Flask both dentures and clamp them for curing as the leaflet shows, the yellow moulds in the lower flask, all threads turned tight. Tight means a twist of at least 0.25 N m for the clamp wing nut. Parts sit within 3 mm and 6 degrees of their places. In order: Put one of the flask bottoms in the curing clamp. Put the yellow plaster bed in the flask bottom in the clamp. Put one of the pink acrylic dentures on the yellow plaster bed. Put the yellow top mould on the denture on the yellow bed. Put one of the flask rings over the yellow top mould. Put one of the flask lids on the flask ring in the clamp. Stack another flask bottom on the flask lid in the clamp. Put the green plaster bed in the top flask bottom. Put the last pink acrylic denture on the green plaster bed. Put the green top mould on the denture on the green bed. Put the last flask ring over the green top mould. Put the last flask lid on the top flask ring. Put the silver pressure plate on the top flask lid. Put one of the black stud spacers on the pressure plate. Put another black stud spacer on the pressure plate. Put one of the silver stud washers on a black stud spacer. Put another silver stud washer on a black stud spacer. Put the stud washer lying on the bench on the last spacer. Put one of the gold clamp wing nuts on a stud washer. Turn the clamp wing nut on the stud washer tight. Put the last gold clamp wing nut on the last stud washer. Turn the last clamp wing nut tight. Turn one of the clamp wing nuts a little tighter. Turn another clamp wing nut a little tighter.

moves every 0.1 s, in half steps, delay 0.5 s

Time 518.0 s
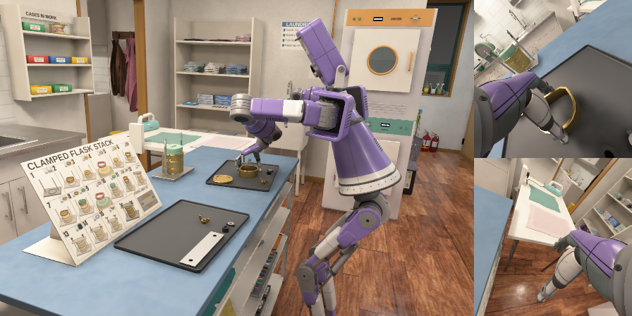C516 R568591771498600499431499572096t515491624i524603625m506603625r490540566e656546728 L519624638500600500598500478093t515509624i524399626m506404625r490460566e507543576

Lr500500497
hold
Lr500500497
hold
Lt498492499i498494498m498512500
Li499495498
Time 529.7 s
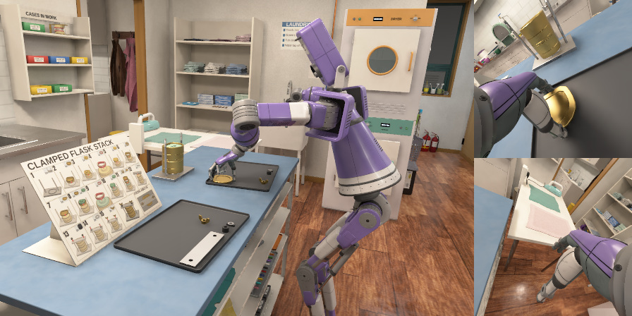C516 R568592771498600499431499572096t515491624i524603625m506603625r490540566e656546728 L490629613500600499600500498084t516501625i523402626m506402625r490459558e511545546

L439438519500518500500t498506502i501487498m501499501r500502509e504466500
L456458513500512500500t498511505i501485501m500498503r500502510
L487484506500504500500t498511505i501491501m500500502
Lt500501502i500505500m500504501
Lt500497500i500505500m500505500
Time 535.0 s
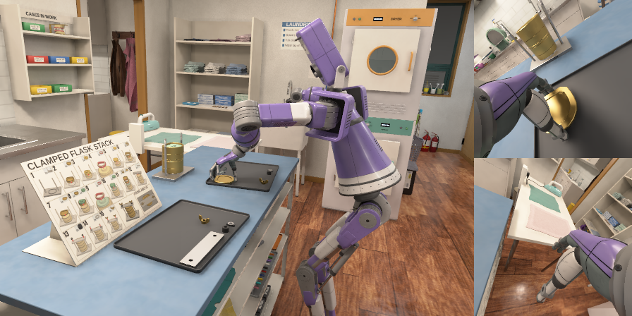C516 R568591771498600499431499572096t515491624i524603625m506603625r490540566e656546728 L491629612500600499600500491084t515504625i524405625m506405625r490460562e511545543

L497462501r500499498
L492446503e504468489
L475434510500504500500e505462493
L456428515500510500500e506464490
L440426522500514500500e505464498
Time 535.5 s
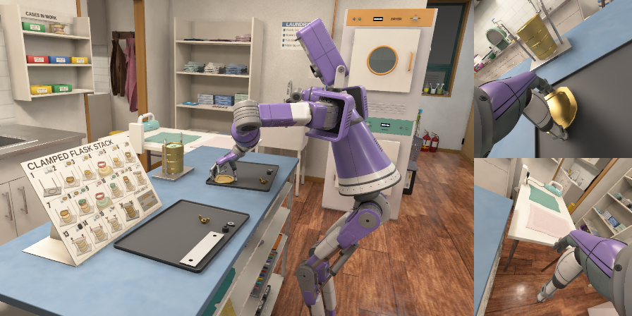C516 R568592771498600499431499572096t515491624i524603625m506603625r490540566e656546728 L491628612500600499600500491084t515504625i524405625m506405625r490459558e512545542

L429424524500516500500e504466501
L425424527502516501500e502472507
L425430527502514501500e498474516
L418428528501516503500e494472526
L413442526499516502500e490482537
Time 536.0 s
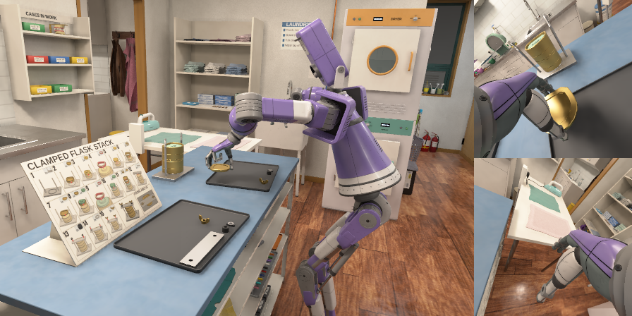C516 R568591771498600499431499572096t515491624i524603625m506603625r490540566e657546728 L482611615500600499599499485084t515504625i524405625m506405625r490458556e513536540

L405456530e487490551
L402468531502504501500e482500568
L400484532e483512577
L403494529e485524582
L415506525e489530584
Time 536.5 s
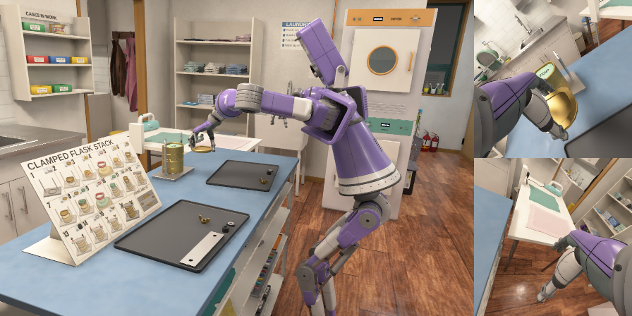C516 R568592771498600499431499572096t515491624i524603625m506603625r490540566e656546728 L459593622500600500595499470084t515504625i524405625m506405625r490458556e512529546

L435516518e493534574
L464506510e499520542
Le499506513
hold
hold
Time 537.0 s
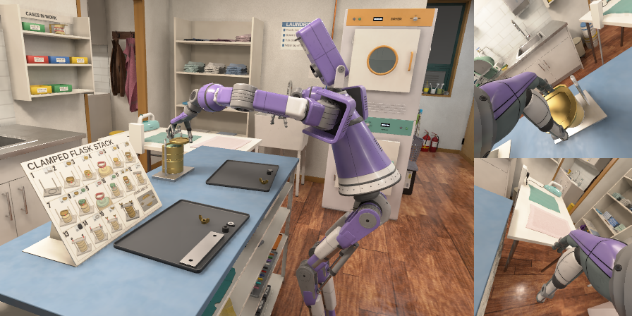C516 R568592771498600499431499572096t515491624i524603625m506603625r490540566e656546728 L433590630501600500595499468084t515504625i524405625m506405625r490458556e508534568

hold
L500500500
L501508498499498502500
L503516499500498504500
L503510499
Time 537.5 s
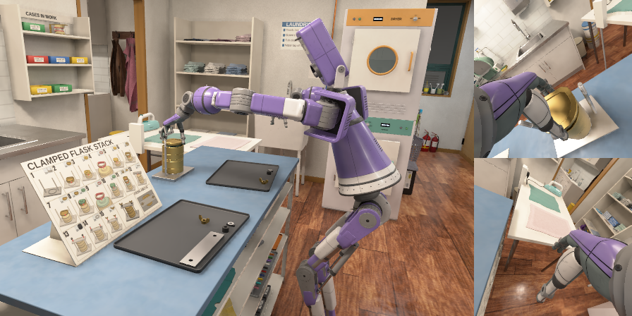C516 R568592771498600499431499572096t515491624i524603625m506603625r490540566e656546728 L429592631500600500595500468084t515504625i524405625m506405625r490458556e508536573

hold
L500498500t503465500i498520500r500499500
hold
L500502500t502474501i499515500m500513499
Lt500491501i500505500m500504500
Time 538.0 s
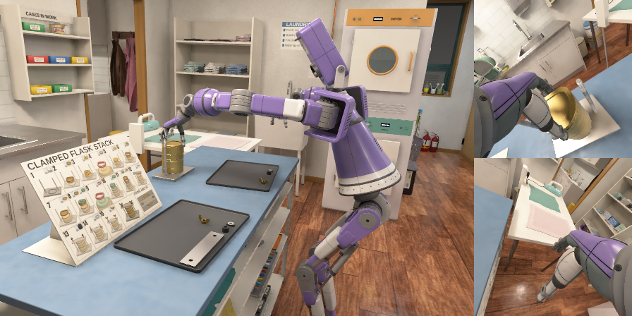C516 R568591771498600499431499572096t515491624i524603625m506603625r490540566e656546728 L429594631498600500595502469084t515504625i524405625m506405625r490458556e507537572

L500500500t499500500i501499500m500499500r500501500
Lt499501500i500498500m500498500
Lt499501500i500498500m500498500
Lt500501500i500498500m500498500
Lt500503499i500494500m500494500r500501502
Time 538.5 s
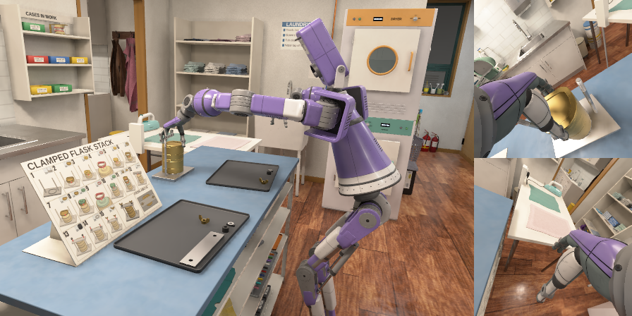C516 R568592771498600499431499572096t515491624i524603625m506603625r490540566e656546728 L429595631499600500595502469087t516506624i524405625m506405625r490457556e507538572

Lt500503499i500495500r500501505
Lt500502500r500502506
Lt500500501r500501506
Lr500501505
hold
Lr500500502
hold
